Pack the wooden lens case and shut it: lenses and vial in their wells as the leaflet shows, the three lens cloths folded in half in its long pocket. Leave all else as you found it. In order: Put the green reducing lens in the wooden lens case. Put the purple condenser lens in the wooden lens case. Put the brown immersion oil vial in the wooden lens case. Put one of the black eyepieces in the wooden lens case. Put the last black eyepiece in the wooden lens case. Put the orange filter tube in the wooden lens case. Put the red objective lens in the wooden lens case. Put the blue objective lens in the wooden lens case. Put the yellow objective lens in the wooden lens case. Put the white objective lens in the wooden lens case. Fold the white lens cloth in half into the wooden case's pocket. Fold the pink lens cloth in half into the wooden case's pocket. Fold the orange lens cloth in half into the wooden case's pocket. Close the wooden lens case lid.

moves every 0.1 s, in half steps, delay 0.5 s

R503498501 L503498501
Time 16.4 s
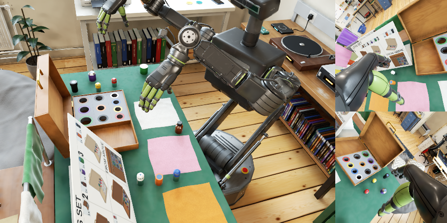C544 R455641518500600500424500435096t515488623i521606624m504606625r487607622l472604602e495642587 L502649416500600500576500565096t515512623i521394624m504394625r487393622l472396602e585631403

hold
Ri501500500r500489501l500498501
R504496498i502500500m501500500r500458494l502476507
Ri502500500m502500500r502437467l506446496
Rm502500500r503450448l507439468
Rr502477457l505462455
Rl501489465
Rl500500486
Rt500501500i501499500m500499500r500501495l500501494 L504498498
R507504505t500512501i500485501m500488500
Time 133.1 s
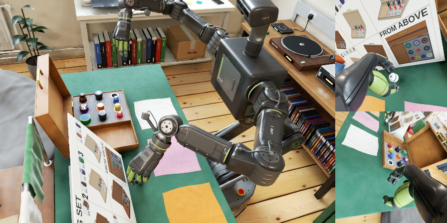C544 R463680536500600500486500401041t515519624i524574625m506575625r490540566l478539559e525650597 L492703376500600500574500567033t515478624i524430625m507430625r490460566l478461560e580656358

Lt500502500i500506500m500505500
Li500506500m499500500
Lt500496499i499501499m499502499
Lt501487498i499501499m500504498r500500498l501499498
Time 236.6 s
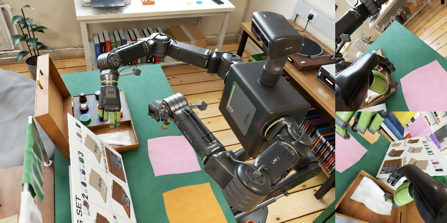C544 R466686424490598485525488404028t515526624i524569625m506568626r490540566l478539559e504655513 L510683420492600504526506404029t515475624i524431626m506432625r490459566l479461559e558640331

R553500484504500495500 L535512492499502498500e517498486
R551504476 L536512494498502496500e514500488
R547506469504502498500 L535514492e514504488
R543508467504502498500 L535514492e516504487
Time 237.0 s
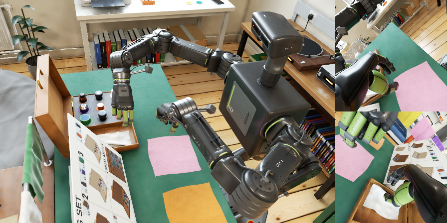C544 R478685425493599488525490404028t515526624i524569625m506568626r490540566l478539559e505653519 L518685418494600504525505403029t515475624i524431626m506432625r490459566l479461559e561641327

R544510464504500495500 L535512492501502497500e516504487
R542508465503500496500 L536512494
R542510465503500496500e493484472 L535516492499502498500
R542512465503502496500e493488472 L533518493
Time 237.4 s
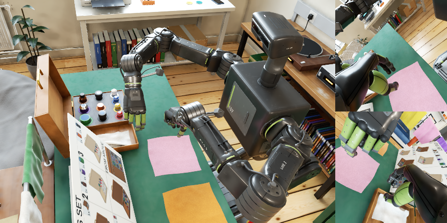C544 R488686421494599491523493403028t515526624i524569625m506568626r490540566l478539559e505652518 L525688417495600503524504403029t515475624i524431626m506432625r490459566l479461559e565641324

R542516468504502498500e492494470 L531518494499502498500
R536526473504500498500e493502474 L528524496498502496500
R527534478504500498500 L521528497
R517538489503500496500 L511528499
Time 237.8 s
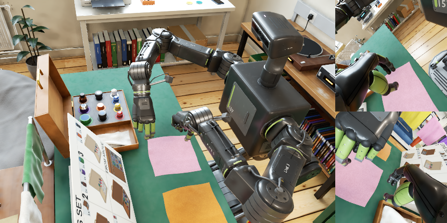C544 R497689413497600494523495403028t515526624i524569625m506568626r490540566l478539559e504650512 L532692415497600503523504403029t515475624i524431626m506432625r490459566l479461559e568642321

R505534497 L504522500
R503524501502500499500 L501516502499502498500
R501516502 L501510502
L501504502500500500500
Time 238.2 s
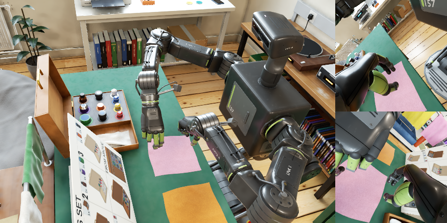C544 R504694407499600497522497402028t515526624i524569625m506568626r490540566l478539559e502649506 L538697414498600502522502402029t515475624i524431626m506432625r490459566l479461559e570644320

hold
R503498501
hold
Rt500493500i500506501m500506500 L502500499t500506500i500494500m500494500
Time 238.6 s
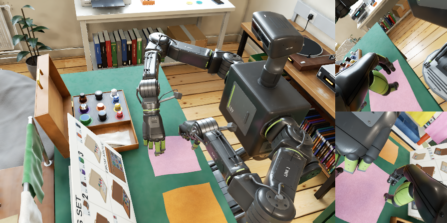C544 R505700407500600498522498402028t515526624i524569625m506568626r490540566l478539559e502652505 L538701414499600502521502402029t515475624i524431626m506432625r490459566l479461559e569646320

R501502502500502500500t500492500i500507501m500507500 L500504500t500507500i500493500m500493500
R499508503i500506500 L500508500m500494500
R497516504 L500516500500502500500
R496522502500502500500 L502522499
R496526502 L502526499500502500500
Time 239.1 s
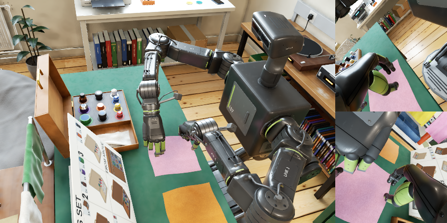C544 R505701407500600498522498402031t515524624i524570625m506570626r490540566l478539559e502652505 L538701414499600502521502402031t515476624i524430626m506430625r490459566l479461559e569646320

R497526504500502500500 L499526498500502500500
R497522504500502500500e500506504 L500522500500502500500
R499518503500502500500e500502500 L500518500500502500500
R501512502 L503514501500502500500
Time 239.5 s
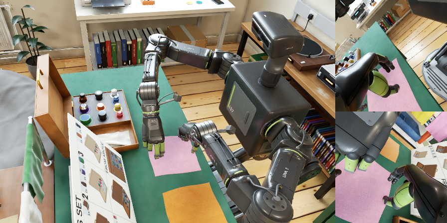C544 R504704407500600498521498402043t515518624i524576625m506575626r490540566l478539559e502654506 L538705414499600502521502402042t515482624i524424626m506424625r490459566l479461559e569648319

R501508502 L503508501
R501504502 L501504502
R501502502 L500504500
R503502501
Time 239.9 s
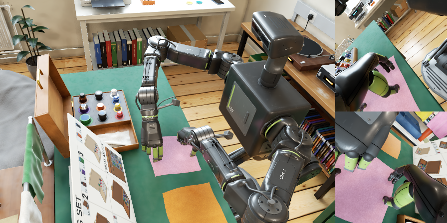C544 R503710407500600498519498402043t515518624i524576625m506575626r490540566l478539559e501656506 L538710413500600502519502402042t515482624i524424626m506424625r490459566l479461559e568651319

hold
L501500502t500501500
hold
hold
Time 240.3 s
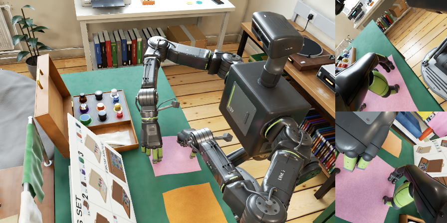C544 R503711408500600498519498402043t515518624i524576625m506575626r490540566l478539559e501657506 L538712413500600502518502402042t515482624i524424626m506424625r490459566l479461559e568653319

hold
Rt500505500i500496500m500494500 Lt500495500i500506500m500505500
hold
Ri500496500 Lm500505500
Rt500506500i500496500 Lt500495500
Rt501508499i500498500m500496499 Lt500493499i499504499m500502499
Rt502520496i499493499m500491497r500500497l501500498 Lt501482496i499509498m500507498r500500498l500499498
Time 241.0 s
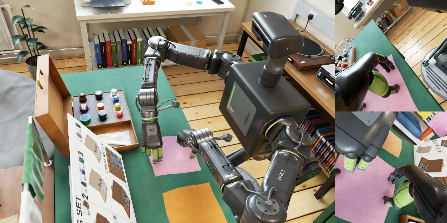C544 R503711408500600499519499402042t515518624i524575625m506574626r490540566l478539559e501657506 L538712413500600502519502402041t515482624i524426626m506425625r490459566l479461559e567653320

R502504499t502528492i499489497m499487495 Lt502474493i498513497m500511496r500500497l501500497
R502502499t500500501i500501501m500504501r500500501l500500501 Lt501484496i499509498m500508498l501500497
Rt499488503r500500502 Lt499511503i501492502m500494502r500500502l500500502
Ri501508502 L503498501r499500502l500500502
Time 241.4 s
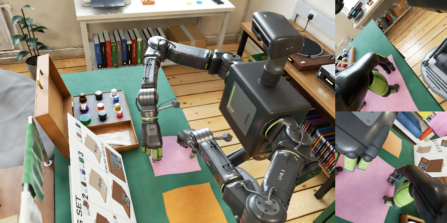C544 R503711408500600499519499402035t515519625i524570625m506569625r490540566l478539559e501656506 L538712413500600502519502402034t515479625i524431625m506430625r490459566l479461559e567652320

R501500502500502500500t499490502i501505501
Rt499492501i501501500 Lr500500501l500500501
R501502502500500500500t499492501i500499500 Lt500504501i500498500
Rt499492501 Lt500504501i500498500
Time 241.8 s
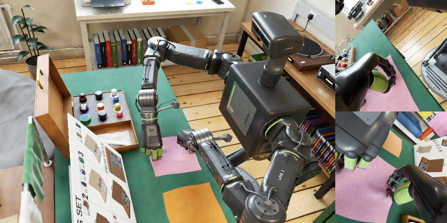C544 R503711407500600498519498402019t516533623i523566625m506566625r490540566l479539559e501657506 L538712413500600502519502402007t516461621i523440624m506438623r491459564l479461557e567653320

Rt499491501 Lt500505501
R500498504 L500496500
R500490504 L502488499t500505501i500501500
R501484502t500493501 L503482501t500503500
R503480501t500501501 L503480501t500499500
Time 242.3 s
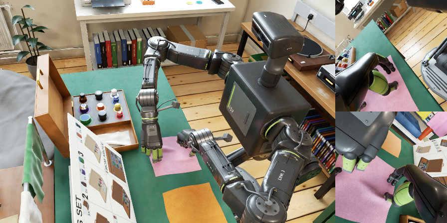C544 R503711407501600498518498402028t515527624i524570626m506569625r490540566l478539559e501657506 L538712413500600502519502402027t515473624i524431625m506431625r490459566l479461559e567653319

R503484501t501504500 L501486502
Rt501505500 L501492502
Rt500504499
hold
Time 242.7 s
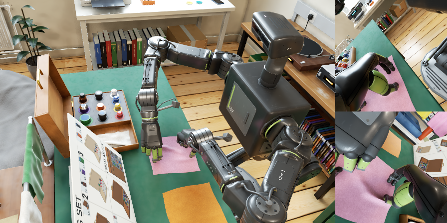C544 R503710407501600498518498402035t514520625i524569626m506569625r490540566l478539559e501656506 L538711413500600502519502402032t515478625i524430625m506431625r490459566l479461560e568652319

hold
Rt500489500i500511500m500511500 Lt500511500i500488500m500488501
Rt500486500i500514500m500514500 Lt500513500i500486500m500486501
Lm500488500
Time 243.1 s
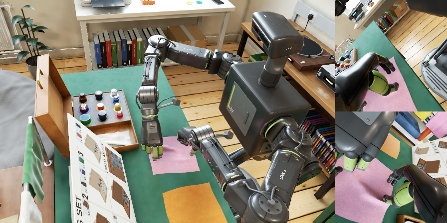C544 R503708407501600498518498402031t515523625i524569626m506569625r490540566l478539559e502655506 L538708413500600502519502402031t515476625i524431625m506431625r490459566l479461560e568651319

Rt500494500
hold
hold
hold
hold
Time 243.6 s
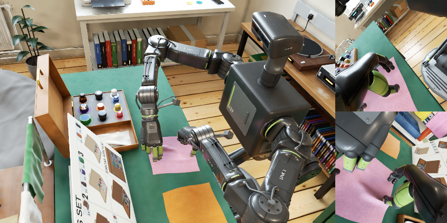C544 R503708407501600498518498402052t515514624i524581626m506581625r490540566l478539559e502655506 L538708413500600502519502402052t515486625i524419626m506419626r490459566l479461560e568651319

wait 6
R499498503
hold
hold
hold
R501502502 L498502496
R501506502 L496506493e504500498
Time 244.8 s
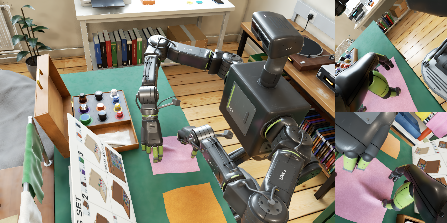C544 R503708408500600498519498402058t515510624i524583626m506583625r490540566l478539559e502655506 L538708413500600502519502402058t515489625i524417625m506416625r490459566l479461560e568651319

R501508502 L497510495
R503508501 L499510498
R503508501 L501508502
R503508501 L501506502
R500506500 L503506501
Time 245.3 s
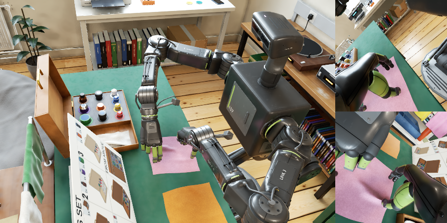C544 R503709408500600498518498402058t515510624i524583626m506583625r490540566l478539559e502656506 L537709413500600502518502402058t515489625i524417625m506416625r490459566l479461560e568651319

R500504500 L503506501
R501506502
L500504500
R501506502
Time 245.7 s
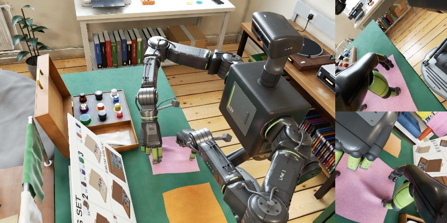C544 R503711408501600498518498402058t515510624i524583626m506583625r490540566l478539559e501657506 L537711412500600502519502402058t515489625i524417625m506416625r490459566l479461560e568652319

L502504499t500501500
Lt500501499
hold
Rt500508500i500495500m500494500 Lt500494500i500506500m500506500
Rt500513500i500489500m500488500 Lt500487501i500512500m500512500
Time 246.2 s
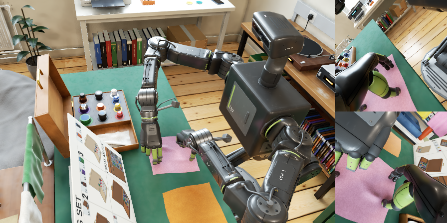C544 R503711408500600499518499402058t515510624i524583626m506583625r490540566l478539559e501657506 L537712412499600502519502402058t515489625i524417625m506416625r490459566l479461560e568652319

Ri500489500m500488500 Lm500512500
Rt500509499i500498499m500498499 Lt500491499i500502499m500502499
Rt501523496i499494498m500494497r500501498l501500498 Lt502477496i499506499m500506498r500500497l500500498
Rt503536492i499488497m499489496r500500497 Lt503465491i499512497m500511496l501500497
Rt503536490i499486497m499487496r500500497l501500497 Lt503465490i499514497m499513496r500500497
Rt502523492i499488497m500489497r500500497 Lt499504501i500500501m500500501r500500502l500500502
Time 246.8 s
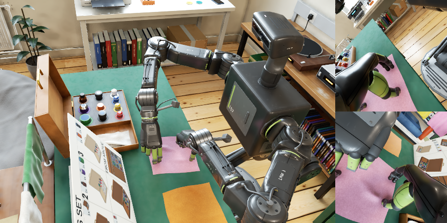C544 R503711408500600499518499402049t515512625i524576626m506575625r490540566l478539559e501657506 L537712412500600501519502402048t515488625i524425626m506425625r490459566l479461560e568652319

Rt500504500i499493499m500495500r500500497l501500498 Lt499506504i500502501m500501502r499500500l500499500
Rt499493505i500498501m500499502r500500497l500500498 Lt499504503i500503500m500503501r500500497l500499498
Rt498490505i500500501m500502502r500500497l500500498 Lt500498500i500501500m500504500r500500497
Rt499492504i501500501m500501502l500500498 Lt500500501i500501500r500500497l501500498
